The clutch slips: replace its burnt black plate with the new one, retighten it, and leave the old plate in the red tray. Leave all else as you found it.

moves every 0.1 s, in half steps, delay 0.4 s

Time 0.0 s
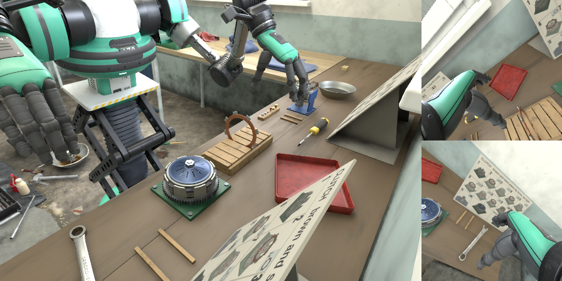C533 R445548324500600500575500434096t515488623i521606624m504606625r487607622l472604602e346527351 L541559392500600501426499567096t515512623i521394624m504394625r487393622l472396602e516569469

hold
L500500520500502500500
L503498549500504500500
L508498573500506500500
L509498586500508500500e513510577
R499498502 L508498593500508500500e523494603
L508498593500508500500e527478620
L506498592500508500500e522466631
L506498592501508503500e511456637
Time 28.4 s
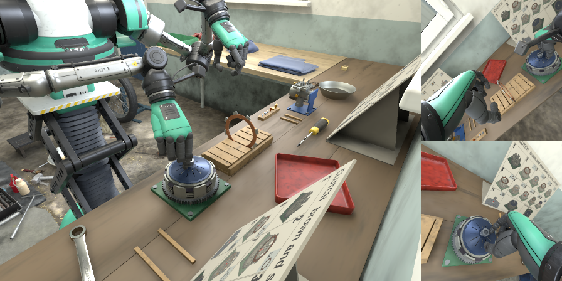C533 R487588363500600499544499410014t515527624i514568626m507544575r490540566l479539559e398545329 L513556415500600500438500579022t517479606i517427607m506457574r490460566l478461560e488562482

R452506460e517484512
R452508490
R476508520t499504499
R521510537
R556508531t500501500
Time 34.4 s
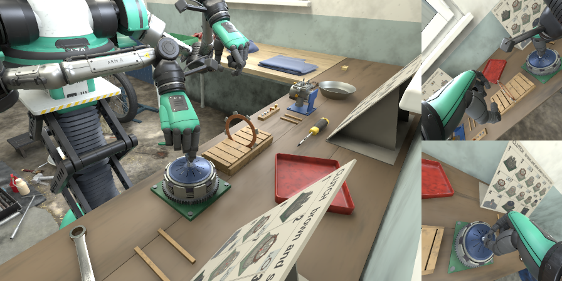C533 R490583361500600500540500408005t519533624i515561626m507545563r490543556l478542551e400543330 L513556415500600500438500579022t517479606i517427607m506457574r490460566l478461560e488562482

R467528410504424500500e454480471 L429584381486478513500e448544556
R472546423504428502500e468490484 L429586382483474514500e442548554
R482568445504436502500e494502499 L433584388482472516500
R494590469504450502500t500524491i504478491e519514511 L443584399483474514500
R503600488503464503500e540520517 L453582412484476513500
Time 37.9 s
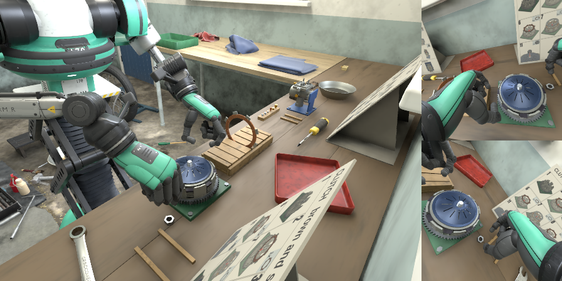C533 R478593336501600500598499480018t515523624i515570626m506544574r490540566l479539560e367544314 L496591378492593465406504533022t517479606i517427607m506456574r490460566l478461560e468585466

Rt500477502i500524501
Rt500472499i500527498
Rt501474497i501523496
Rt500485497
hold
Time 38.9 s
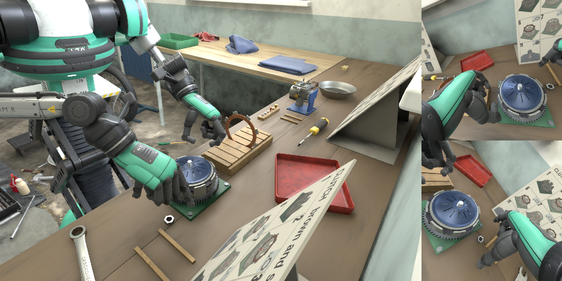C533 R478593336501600500598499480071t515488623i515605624m506544574r490540566l479539560e367544314 L496591378492593465406504533022t517479606i517427607m506456574r490460566l478461560e468585466

R521498511534506493500t500512496i500485497
R520500513532506492500t500511490i500486491
R521502518528502490500t500512484i500486484
R518514523518498494500t501510486i501489486
R515526526506496501500t501510491i501490492
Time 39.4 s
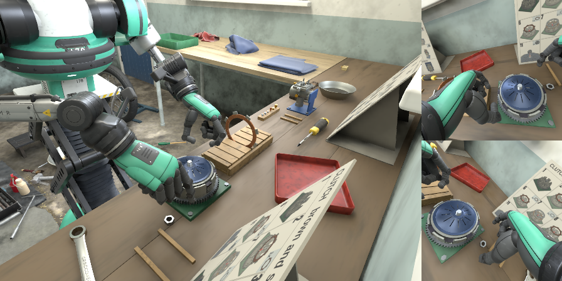C533 R481591339507598518596498473050t515503623i515592625m506544574r490540566l479539560e366546315 L496591378492593465406504533022t517479606i517427607m506456574r490460566l478461560e468585466

R511522515t500505499i500497500m500500499l500500499 L501522492
Rt500500499i500498499m500499500l500501500
R502512496499492502500t500502499i500498499l500500501
Rt500507497i501491496m500500499r500500499l500500499
Rt500501500i500499500m500500501r500500501l500499500
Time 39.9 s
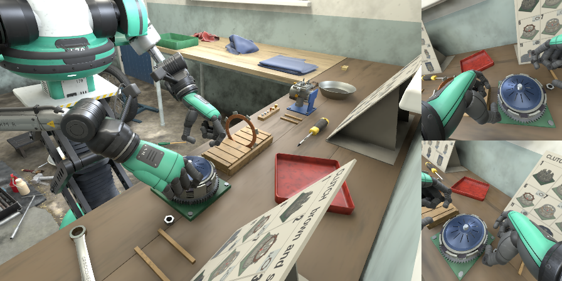C533 R485591346514593533594497467026t516518607i516574608m506544574r490540566l479539560e367549316 L496591378492593465406504533022t517479606i517427607m506456574r490460566l478461560e468585466

Rt500501500i500498500m500501500r499500500
Rt500498501i499504501m500500501r500500501l500500501
hold
R502508494
hold
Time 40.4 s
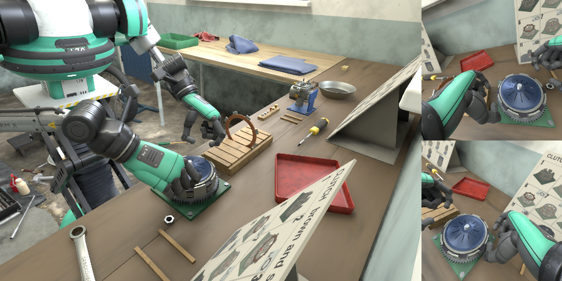C533 R485591346515593533594497467020t516521606i517570607m506543574r490540566l479539559e367549316 L496591378492593465406504533022t517479606i517427607m506456574r490460566l478461560e468585466

R502510496
hold
R503512497
Le499488608
L506518492e526464622
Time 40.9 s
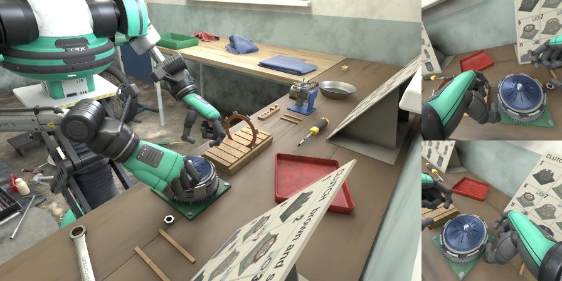C533 R485591346515593533594497467022t516521606i517573607m506543574r490540566l478539560e366549316 L496591378492593465406504533022t517479606i517427607m506456574r490460566l478461560e468585466

L505512489498498506500e548444627
L493510480494500508500e551436624
L485512474496502509500e548432621
L479504467493504510500e543426612
L473500462491506511500e540424609
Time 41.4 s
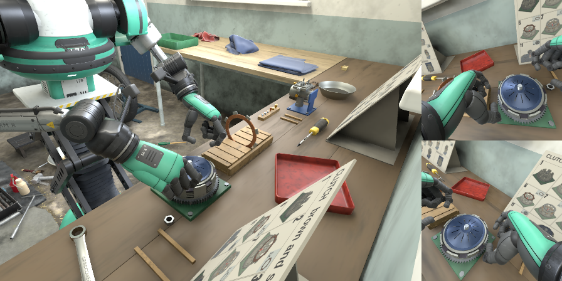C533 R485591345515593533594497467022t516521606i517573607m506543574r490540566l478539560e366549316 L496591377492593465406504533022t517479606i517427607m506456574r490460566l478461560e471583467

L466500457e536424603
L461498453491508511500e533424595
L458496451492510509500e530422591
L456498451e525426589
L456496451e512442588
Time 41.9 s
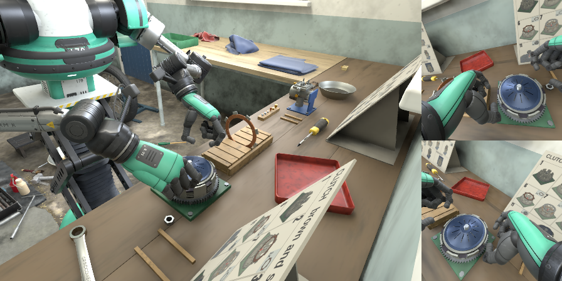C533 R485591346515593533594497467022t516521606i517573607m506543574r490540566l478539560e366549316 L496591378492594466406504533022t517479606i517427607m506456574r490460566l478461560e485569471

L454496450492512508500
hold
hold
hold
R503526499 L458512451
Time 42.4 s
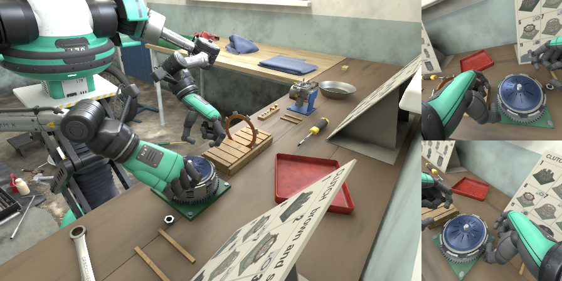C533 R485591345515593533594497467022t516521606i517573607m506543574r490540566l478539560e366549316 L496592378491593465405503533022t517479606i517427607m506456574r490460566l478461560e493555471

R502542501 L459528450
R502550501 L459534450491508505500
R503546503500490504500 L460532450
R503534508 L460526450
R503520512 L461516449
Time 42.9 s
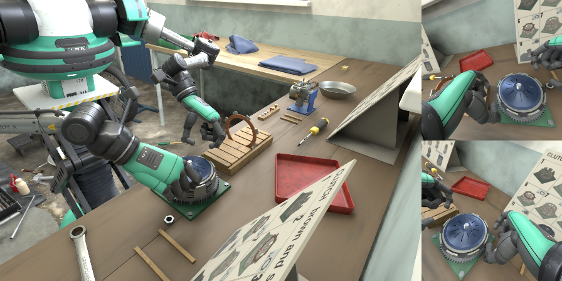C533 R485595346515593533594497467022t516521606i517573607m506543574r490540566l478539560e366550317 L496595377491594466406503533022t517479606i517427607m506456574r490460566l478461560e493557471

R505514513 L461508449
R507514514501492503500e549492508 L463506449t500500501
Rt501500500
Rt502500500
R508512512 Lt501498501i500504499m500500499r500500499l501500499
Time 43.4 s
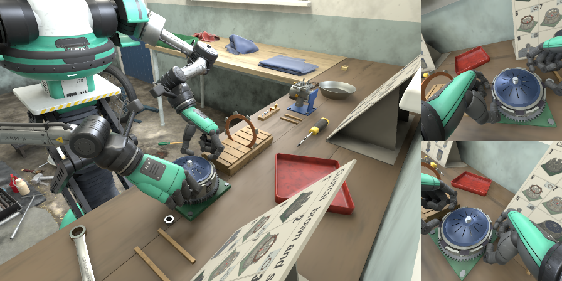C533 R485600347515593533594497467022t515521607i517573607m506543574r490540566l478539560e367552318 L494600375491593465406504533022t516479605i516427607m506456574r490460566l478461560e491560470

Rt503500500i500499501 Lt502496500i501507498m500500497r500500497l501500497
Lt502493499i501510497
Lm500500497r500500497
R507512514t503501500 L466504457m500500497r500500497l501500497
Rt504501500 L466504457t501496500i501509498m500500497
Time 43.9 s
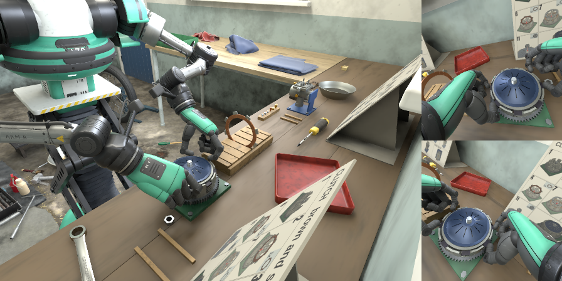C533 R485600347515593533594496466023t515521606i517573607m506543574r490540566l478539560e367552317 L494600375491593464406503533022t515478605i516425607m506456574r490460566l479461559e491560470

R507514514500490504500 Li501508498m500500497r500500497
Lt501497501m500500497r500500497l500500498
Lt501498501m500500497l500500498
R507512514t505502500 Lt501499501i501507499m500500497r500499497l500500498
R505504513 L464496456i501506499m500500497l500499498
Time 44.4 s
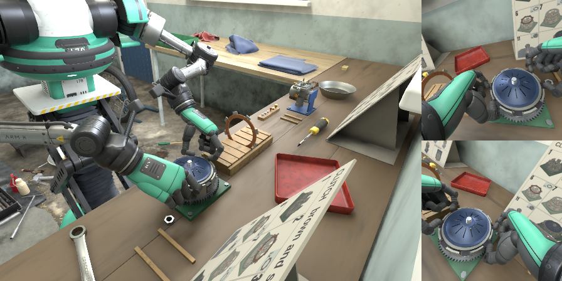C533 R485600347515593533594496466023t515520607i517573608m506543574r490540566l478539560e367552317 L494600375491593464405503532019t516475604i516426607m506456569r490460561l479461555e491560470

R506494511 L464486456m500499498
R509482510t505502499 L461470453t501500501i501505499r499498499l500499499
R507472509 L460456452t501501501m500499500r499498500l500499500e509458580
R507466509t506502499 L455452452493512506500t501502501i501503499m500500502r500499502l500500501
R509466510t506503499 L456454451m500501503r500500503l500500503
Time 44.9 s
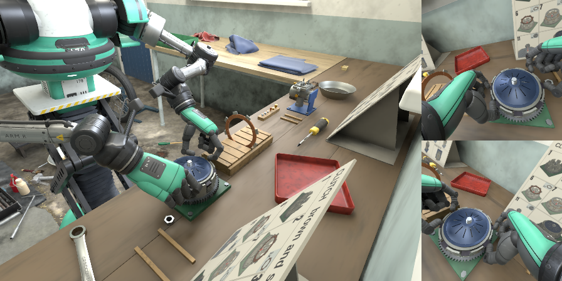C533 R485599347515593532594497466023t515520607i517573608m506543574r490540566l478539560e367551317 L494600375491593465405503532018t516475605i516426608m506456564r490460557l479460552e491560470

R506484502 L461472455493512506500t500504501i500498501m500500507r500501505l500501505
R503512497 L459500454492510508500i499498501m500500506
Rt500501500 Lm500500506
Lm500501504r500500502l500500502
Rt499500501 Lr500500502
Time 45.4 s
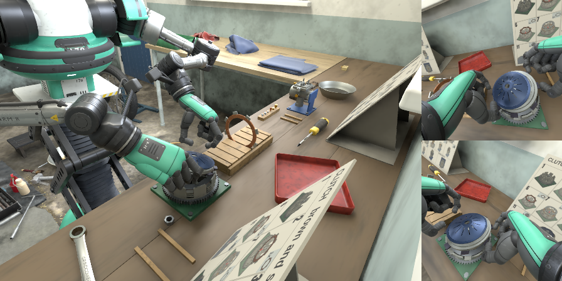C533 R485588349514593533595497468021t520522606i517572608m506543574r490540566l478539560e367548316 L494590375492593465406504533019t517477606i517429607m506456567r490458560l478460554e493556468

R505512498 Lr500500502
Rt499499501 L459496454493510506500m500500501r500500502l501500501
R505514498t499499500i500500499
R503516497t499499500
R502520496t499499500i500501499 Lr500501501l500501501
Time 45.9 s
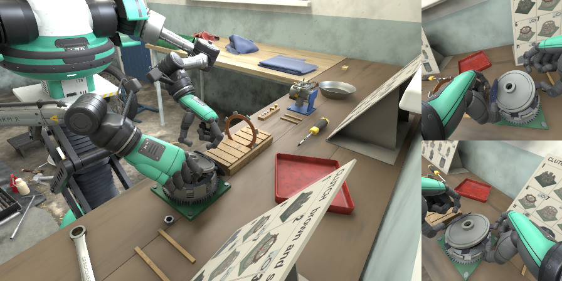C533 R485590348514593534594497467020t519522606i517572608m506543574r490540566l478539560e367548316 L494591375491593465405503532022t517479607i517428608m506457574r490459564l478460558e493556468

R502524494
R502526494
R502528494497492503500
R502528494i500500501
R503528497
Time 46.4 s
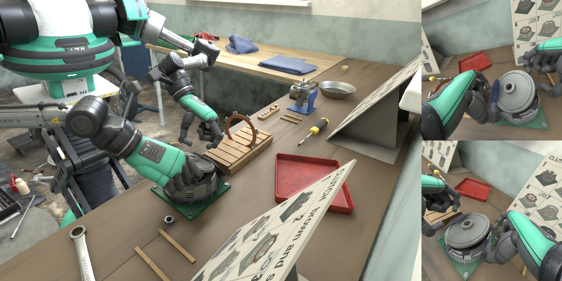C533 R485591348514593534594497467022t517521606i517573607m506543574r490540566l478539560e367549316 L494591375492593465405504532022t517479607i517428608m506457574r490459566l478461559e493556468

R503528497
R503528499
R503526499
R503524499
R502522501t500501500
